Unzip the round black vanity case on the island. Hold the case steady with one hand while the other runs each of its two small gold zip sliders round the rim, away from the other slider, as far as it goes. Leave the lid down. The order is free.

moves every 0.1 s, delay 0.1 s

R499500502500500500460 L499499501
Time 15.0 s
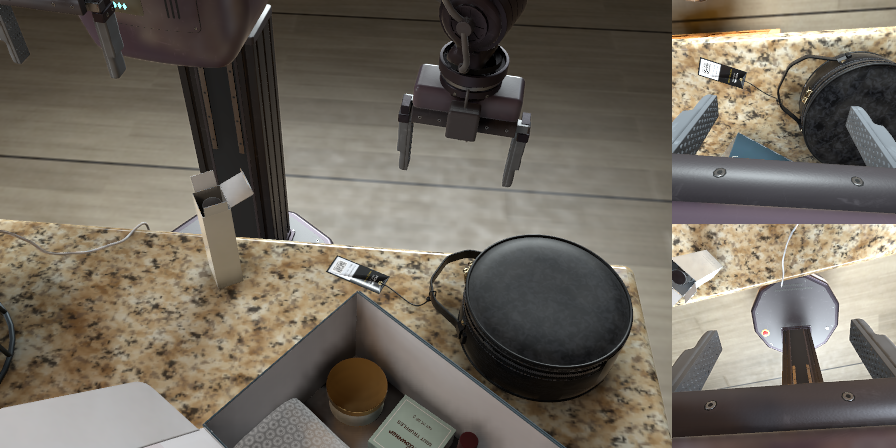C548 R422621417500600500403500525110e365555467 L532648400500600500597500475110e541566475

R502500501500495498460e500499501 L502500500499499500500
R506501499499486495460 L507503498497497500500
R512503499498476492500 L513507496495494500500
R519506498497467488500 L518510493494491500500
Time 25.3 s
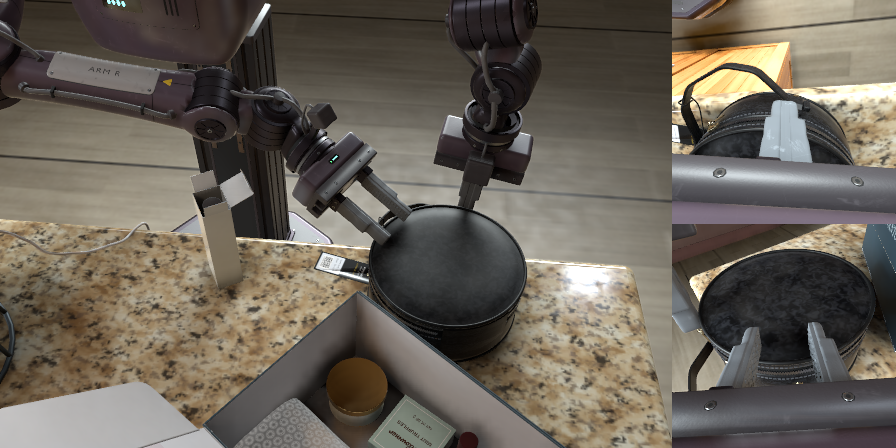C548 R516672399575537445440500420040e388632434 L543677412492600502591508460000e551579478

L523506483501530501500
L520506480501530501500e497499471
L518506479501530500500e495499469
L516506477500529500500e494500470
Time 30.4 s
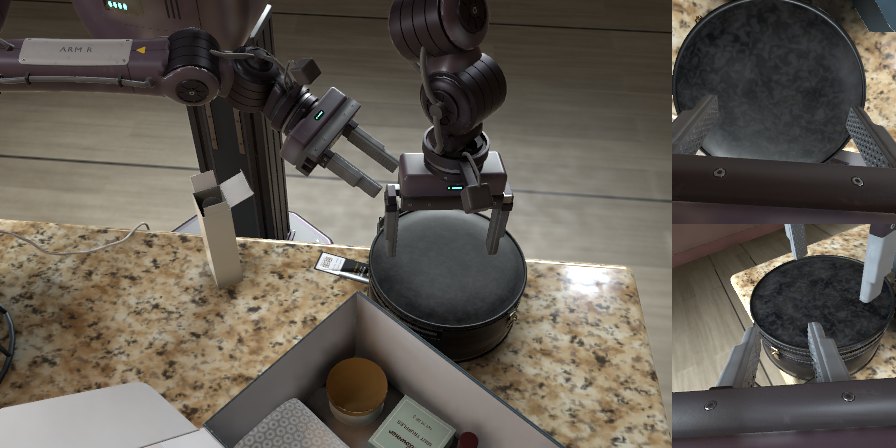C548 R513662411580539455449505414040e380629433 L528666385499600490400499498110e540567462

R499499501499499499500 L498515503502502499500
L498517503502502500500
R499500502 L499514503502501500500
R500500502499499500500 L499510503
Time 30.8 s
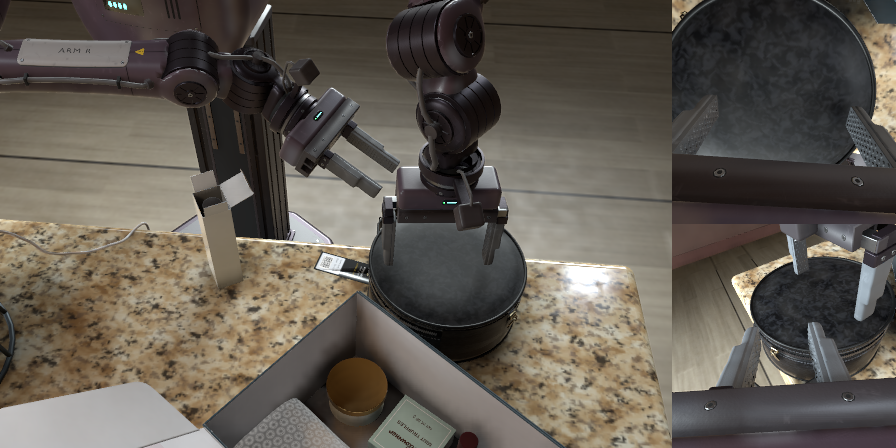C548 R513662411581538455450505414040e380629433 L528673386500600494400500501110e540569458

L499508502
L499510502
R500501500500500499500 L499512503
R501501500499499499500 L499514503
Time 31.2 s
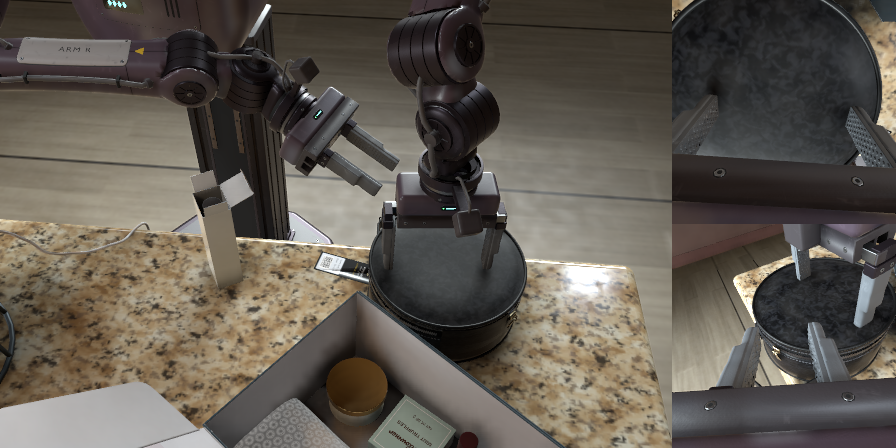C548 R513661412581538455450504413040e380629433 L528674386500600494400500501110e540569457

hold
L499514503501499500500
R500500499499499500500 L500514502501494500500
L501514502501487500500
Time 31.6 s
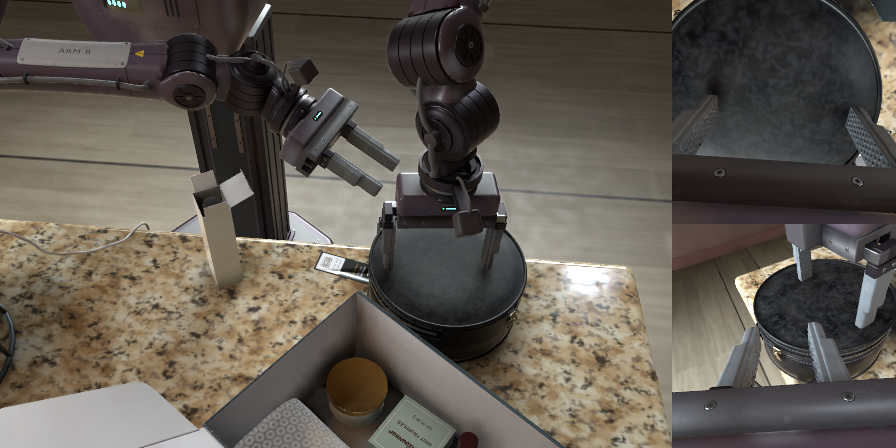C548 R514662412582537456451503413040e380629433 L528674386500600494400500500110e540570457

R500500499499500499500 L502514502501479500500
R501501500 L504514501501473500500
R501501500499499500500 L505514501501471500500
R501500500499499500500 L505514501501471500500
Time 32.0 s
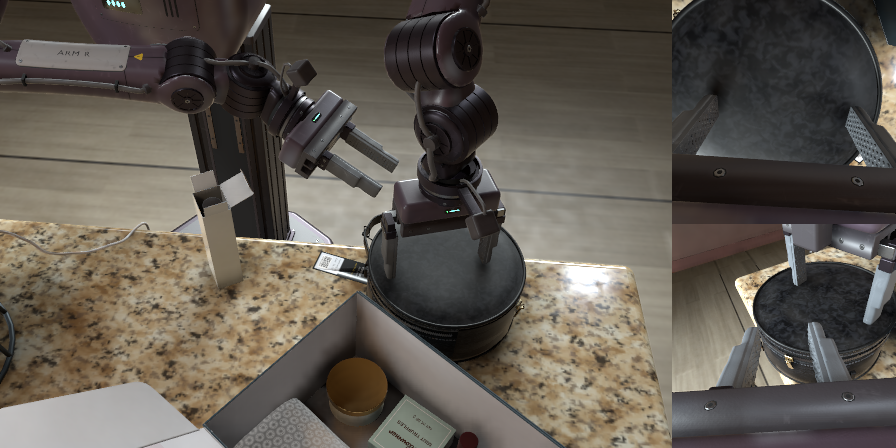C548 R513662412583535456452502412040e380629433 L528674385501600495404500472110e542572455

R501500500499499499500 L505514502501471500500
L505514502501470500500
R500501500499500500500 L505514503501470500500
R501501500498500500500 L506514503500471500500
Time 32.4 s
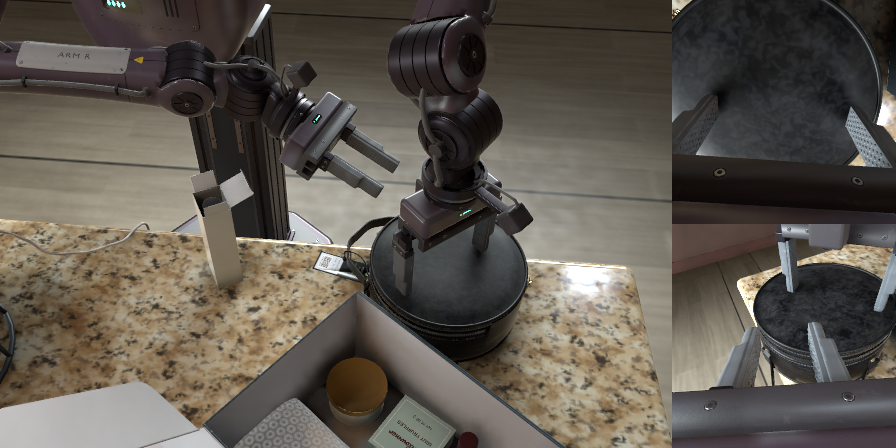C548 R514662412583534456453502412040e379629433 L530674385502600497422500437110e544575454

R501500500498500499500 L507514503500471500500
R501500499 L507514503501470500500
R500501499499500500500 L506514503501470500500
R500501500499499500500 L507514504500471500500
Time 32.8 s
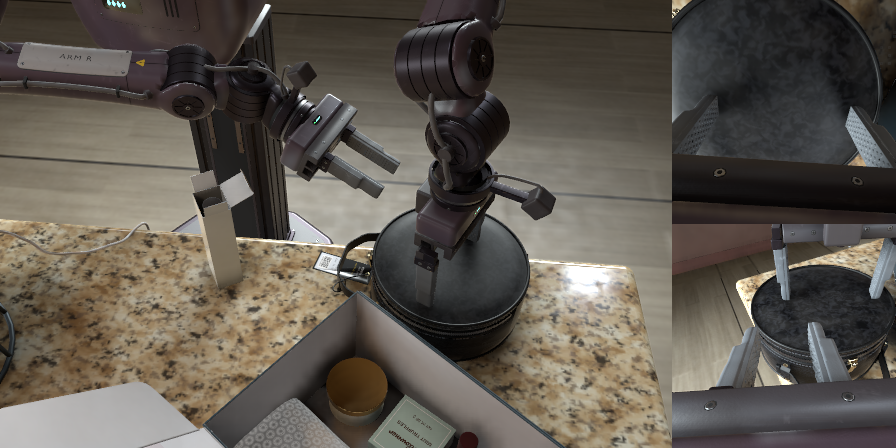C548 R514662412584532456453500412040e380629433 L532674384503600498452500412110e546578454

R501500500499499499500 L506514504500476500500
R501500500 L504514504501482500500
L503514503500488499500
hold
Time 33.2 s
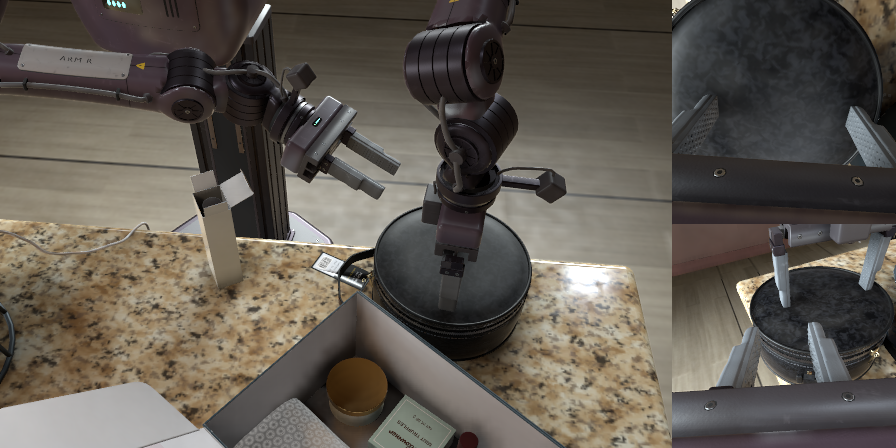C548 R514663412584531456454499411040e379630433 L533674385502600499477500403110e547580454

hold
hold
hold
R501500499
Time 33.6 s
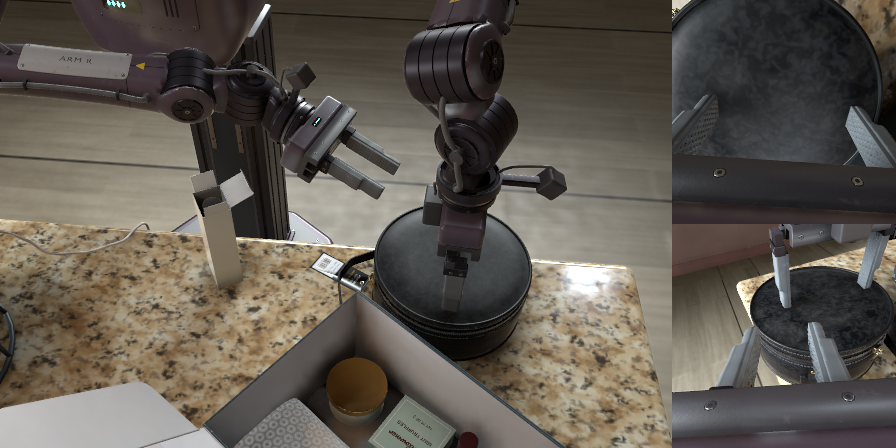C548 R514663412584531456454499411040e379630433 L533674385503600499478500402110e547580454

R502500499
hold
hold
hold
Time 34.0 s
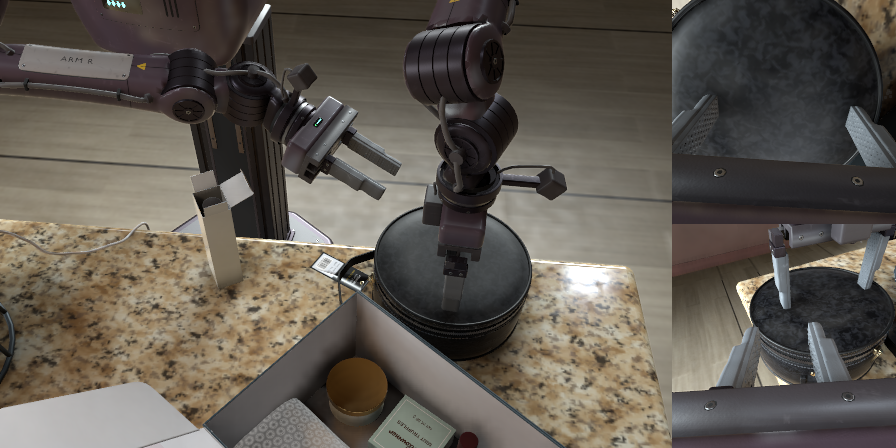C548 R514663412584531456454499411040e380630433 L533674385503600499478500402110e547580454

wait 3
R500501499499501500500 L502507503
R499501499498502499500 L502498503501497500460
R499501500 L500484500501501501460e494490501
R498500500499502500500 L496470497501509502460
R496499501499502500500 L488473499501525502500
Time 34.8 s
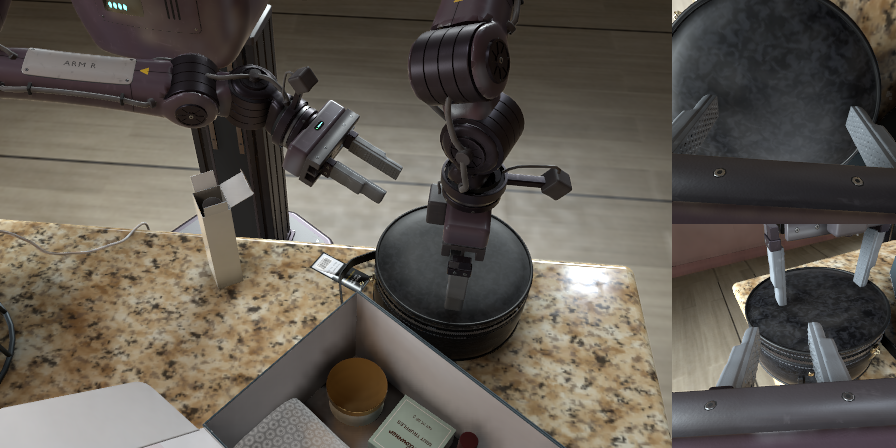C548 R515664410583530454452498412040e380630433 L534670384501600501476501403110e545576455

R497499501499502500500e503498500 L483487502502540502460
R498500499e504498500 L483496502502545501460
R500501498500501500500e503499500 L483498500501546502460
R499501498500502500500 L482498500501546503460
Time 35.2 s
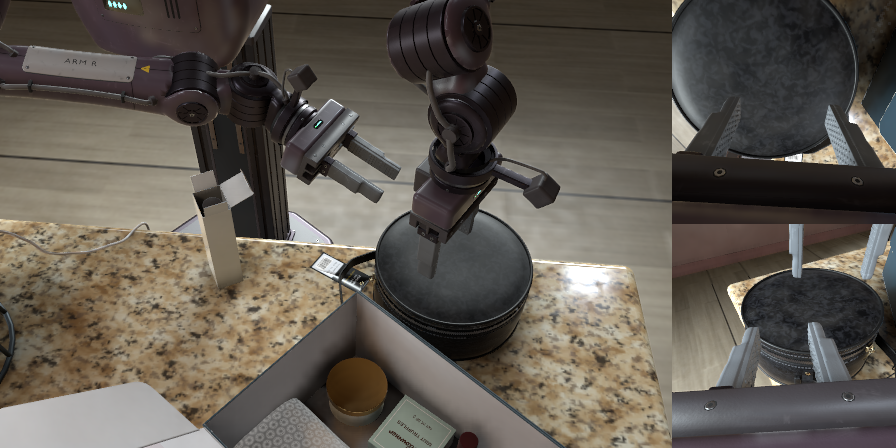C548 R514663410582530451450497414040e380629433 L527664384500600504426502433069e538569453

R499500498500503500500 L481496500500545503460e491495492
R499500498500503501500 L480496500500545503460e494498493
R499500497501502501500 L479497500499545503466e497501493
R501499496501502501500 L479497500499545503500e497501493
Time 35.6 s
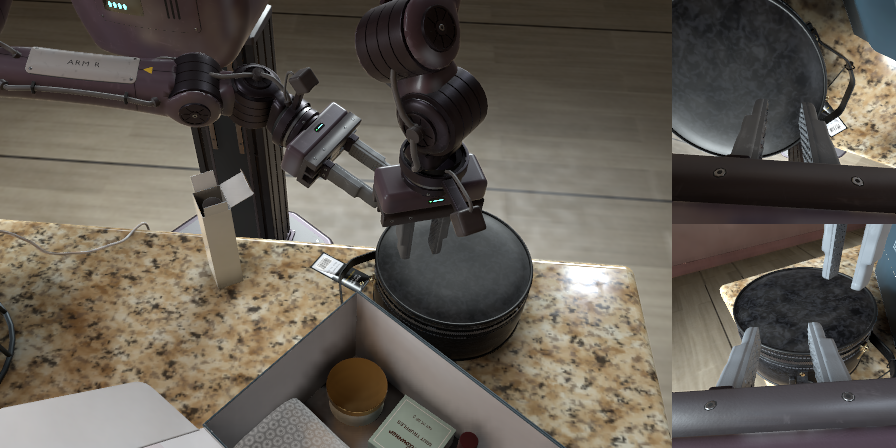C548 R514664408580531448447497416040e381630433 L519663383499600505400499497012e535567451

R502499494501502501500 L480496500499545503500e497502492
R504500490503502502500 L479495500499546502500e498504490
R505501486504503503500 L479496500499544501500e495501490
R504501488503502502500 L483497500500535501500e496502491
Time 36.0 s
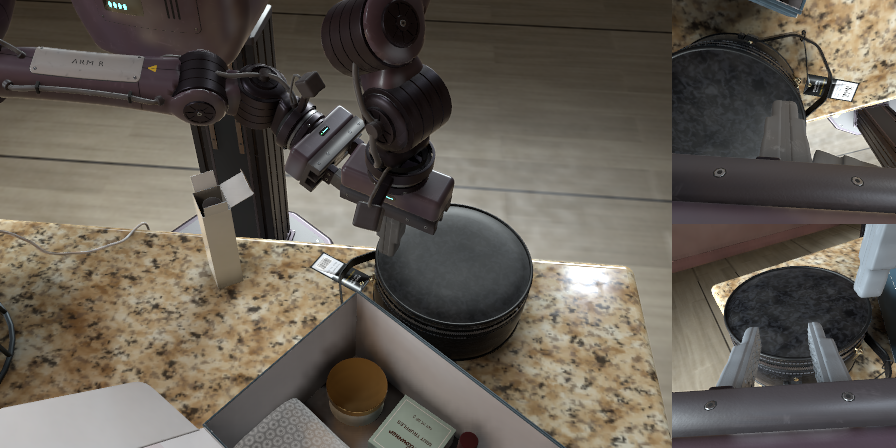C548 R515664404577535447444499417040e384631433 L510661383499600505422496563000e534568448

R502501491502501501500 L488497500500525501500e498502492
R501500495501501501500 L494498500500513501500e498501495
L498499501500504500500
hold
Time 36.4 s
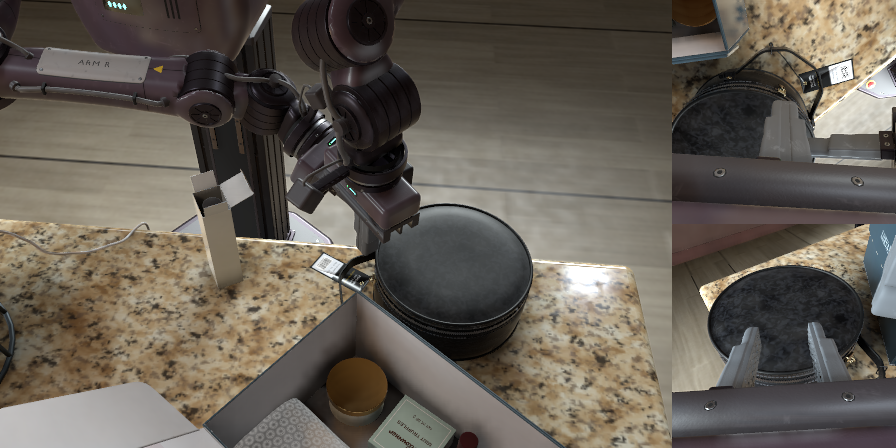C548 R517665400576538446442500418040e386631433 L505661382499600506446495584000e533568447

hold
hold
hold
R499499502
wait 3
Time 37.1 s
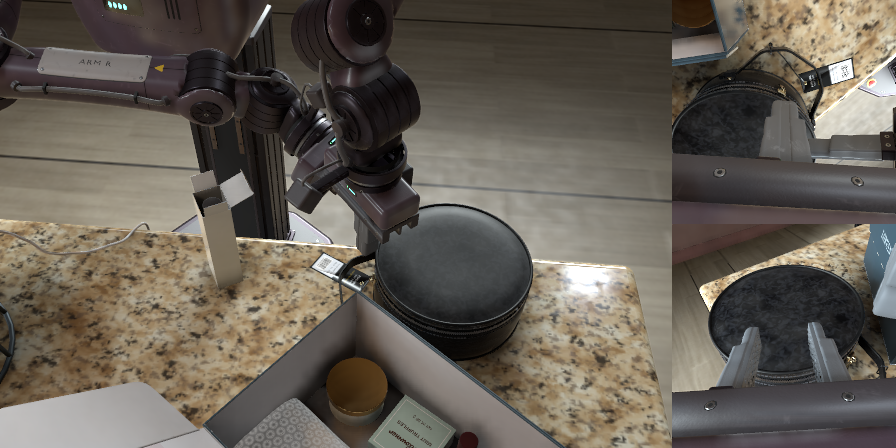C548 R517664400576538446442500418040e386631433 L506661382500600505446495584000e533568447

R501504500 L500506502500505500500
R503510498 L500513503500510501500
R504517497 L502521504501514501500
R503521498500499499500 L502527505501518501500
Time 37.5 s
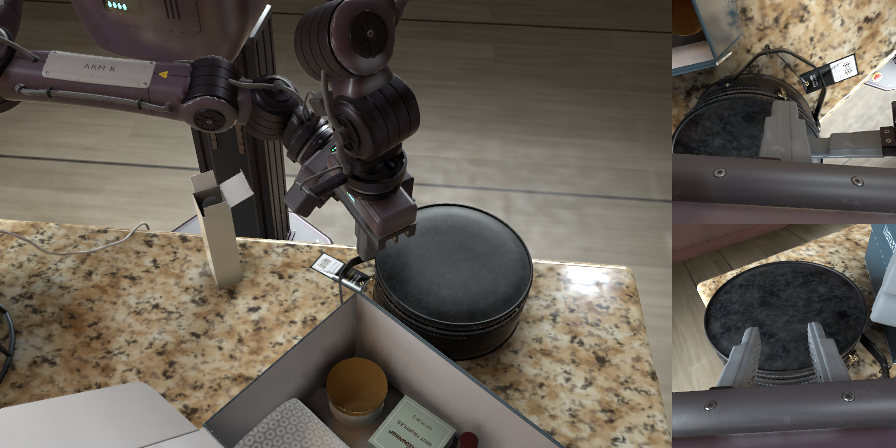C548 R518669399576538446442500418040e388633434 L506666383499600506457494590000e533569445

R500520500e503506502 L501528504501517502500
R498515502e502503501 L501524503500514502500
R496517502501500502500 L501519502499511501500
R497518501 L501514502500508500500
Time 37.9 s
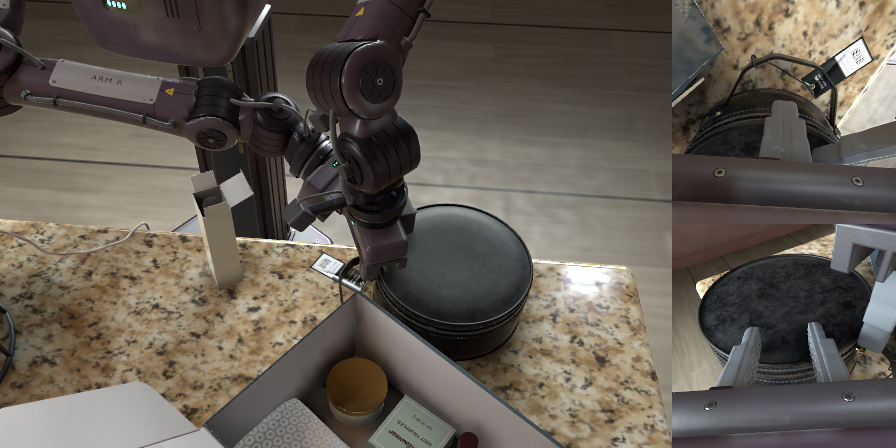C548 R518672399577534446443501418040e388634434 L506677384499600507479493598000e534572442

L501508500500504500500
hold
L501508497
L502508494500498500500
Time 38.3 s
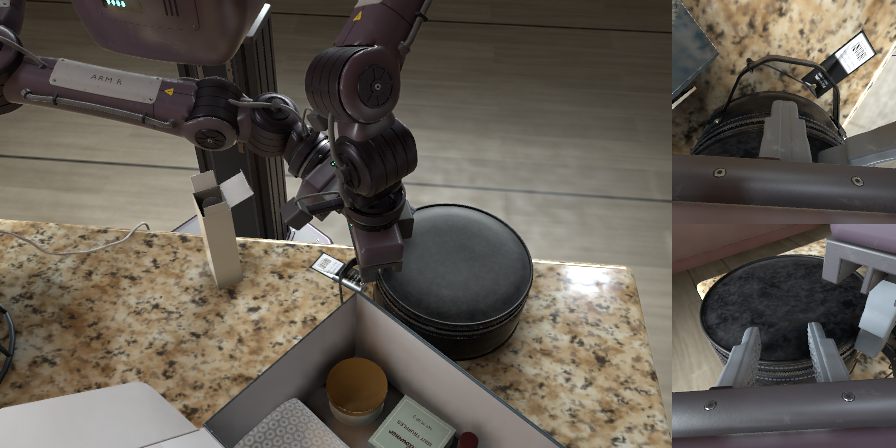C548 R518672400577533446443501418040e388634434 L507677384500600506482494598000e533572441

L503508491499495499500
L505509489498491499500
L506509486496485499500
L508509483495480499500
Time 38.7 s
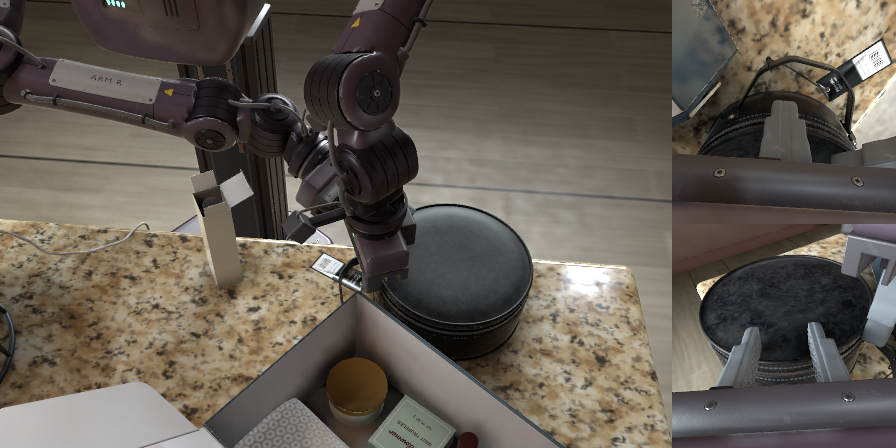C548 R518672399577533446443501418040e388634434 L508677379502600502469498595000e533573439

L511508481496476500500
L514508479497473501500
L519509474499471502500
L522509474502471504500
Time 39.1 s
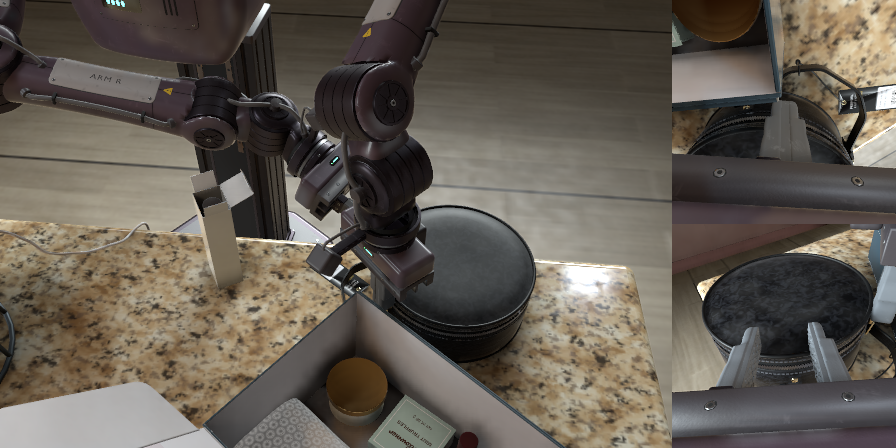C548 R518672400577533446443500418040e388634434 L512677372500600500435500576000e533577436

L524509477503472505500
R499518499 L525509483503472504500
L526508487502471503500
R498518500 L527508491501470503500
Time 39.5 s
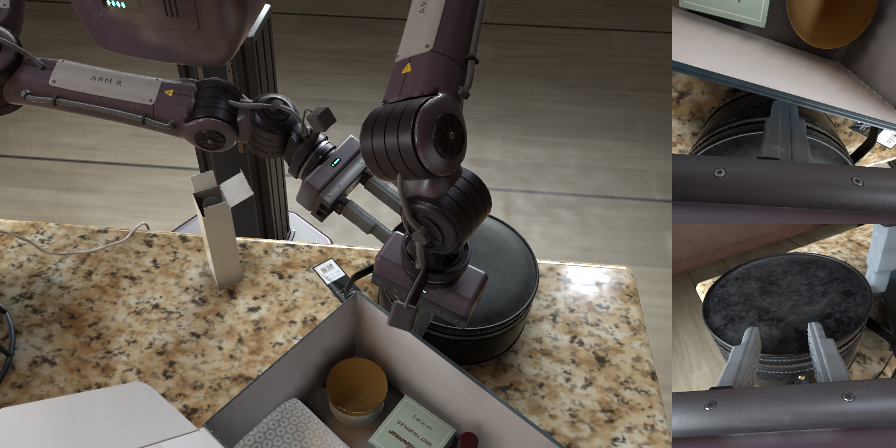C548 R518672399577533446443501418040e388634434 L522677363494600503409493542000e533581432

L529508494501470502500
L530508498502470502500
L531509502503470501500
L531509505504470500500
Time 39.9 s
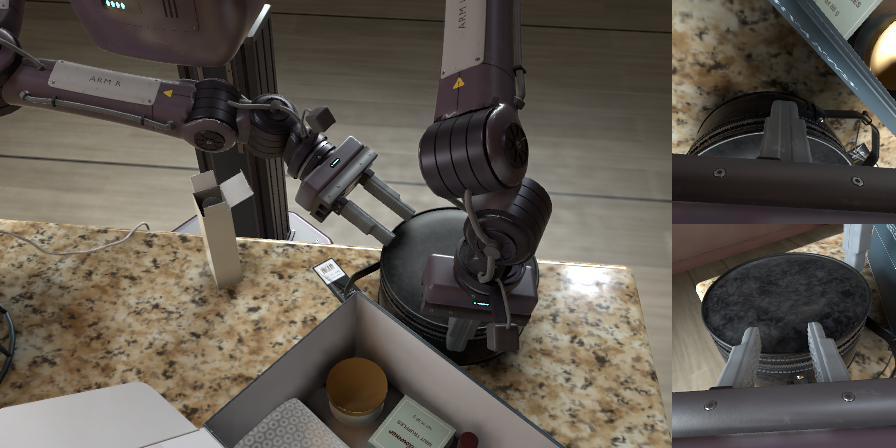C548 R518672399577533446442501418040e388634434 L534677359489599501401489498000e536586432

L530509509505470499500
L529509513506470498500
L528509517507470498500e508512502
L526509520507470499500e508510503
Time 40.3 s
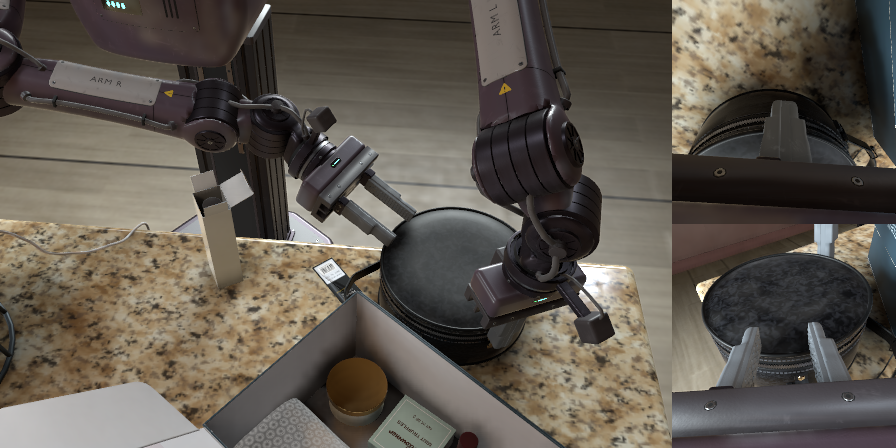C548 R518672399577533446443501418040e388634434 L546677362490599503411492455000e539589433

L523509524508470499500e505504503
L519509525509472499500e501500502
L514509524509475499500e500499502
R497518500 L510509523507478498500e502498503
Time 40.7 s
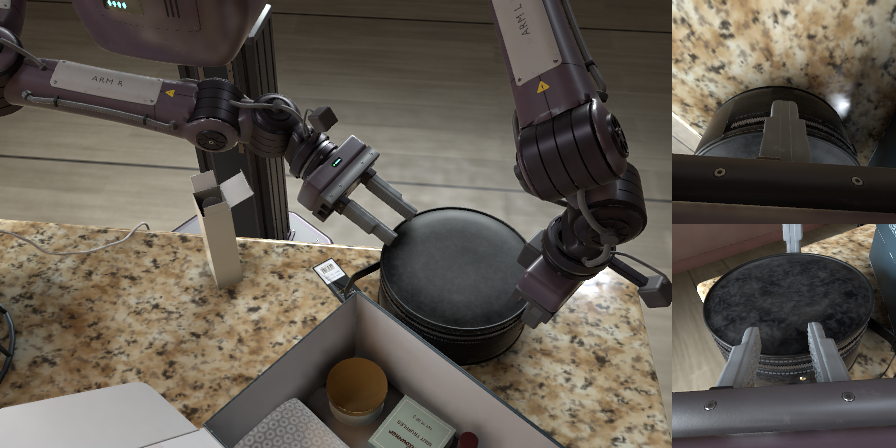C548 R518672399577533446443501418040e388634434 L556678370490599508437500422000e540589434

L506509521506482498500
L504509519506485499500
L501509515505489500500e501501501
L499509512504492500500e500499500
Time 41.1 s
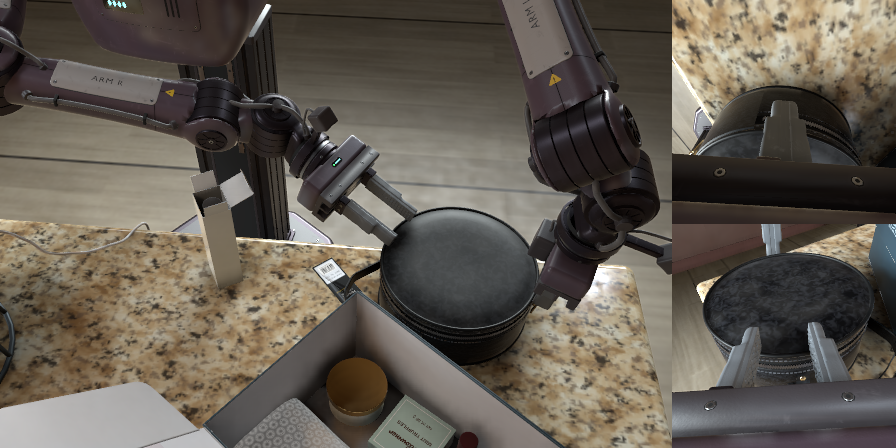C548 R518672399577533446443500418040e388634434 L559678375491599511456506410000e541587437

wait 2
L496509505
hold
L497509505
L500509506502498501500
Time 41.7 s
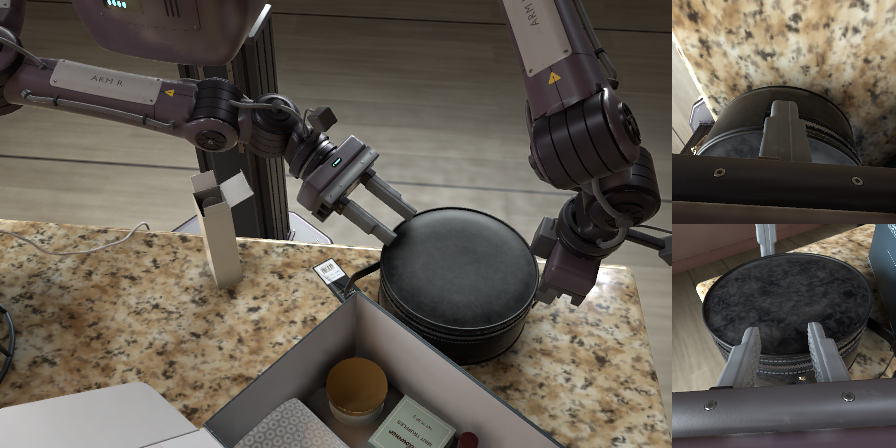C548 R518672399577533446442501418040e388634434 L560678376491599512459507409000e541587437

L503509507502496501500
L504508509501495501500
R498518500 L504508510501494501500
L503509509501495500500e503500505
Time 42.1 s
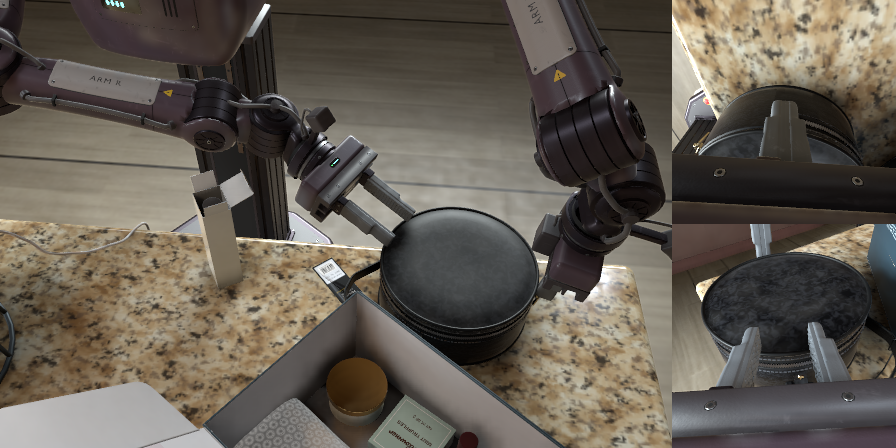C548 R518672399577533446443501418040e388634434 L561678379489599511466507406000e543588439

L502509508501496500500e501498503
hold
hold
L503509507502499499500
